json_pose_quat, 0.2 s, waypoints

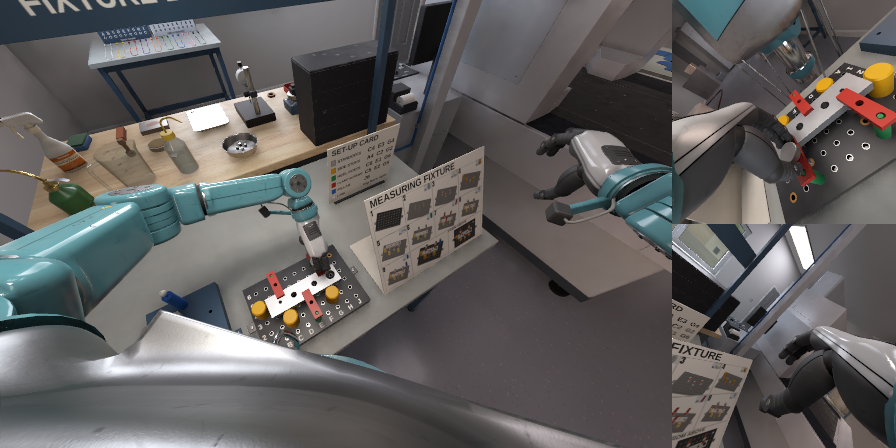R 502 -269 384, 56 0 -83, 83 0 56, 65, tips 15 6 125, 24 87 125, 7 87 126. L 367 146 97, 0 1 -100, 69 72 0, 34, tips 16 -22 125, 24 -71 126, 6 -71 126. Base. Head 14 53. Camera 97 18 660, 58 15 -80, 25 -97 0
{"right": {"position": [0.502, -0.269, 0.384], "rotation": [0.208, 0.676, 0.676, 0.207], "gripper": 0.065, "thumb": [0.015, 0.006, 0.125], "index": [0.024, 0.087, 0.125], "middle": [0.007, 0.087, 0.126]}, "left": {"position": [0.367, 0.146, 0.097], "rotation": [0.001, -0.373, -0.928, -0.003], "gripper": 0.034, "thumb": [0.016, -0.022, 0.125], "index": [0.024, -0.071, 0.126], "middle": [0.006, -0.071, 0.126]}, "base": [0.000, 0.000, 0.000], "head": [0.250, 0.933]}

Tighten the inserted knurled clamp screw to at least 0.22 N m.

{"right": {"rotation": [0.204, 0.677, 0.677, 0.203], "gripper": 0.066, "index": [0.024, 0.086, 0.125]}, "left": {"position": [0.367, 0.146, 0.096], "rotation": [0.001, -0.137, -0.991, -0.001], "thumb": [0.015, -0.023, 0.125], "index": [0.024, -0.071, 0.125]}}
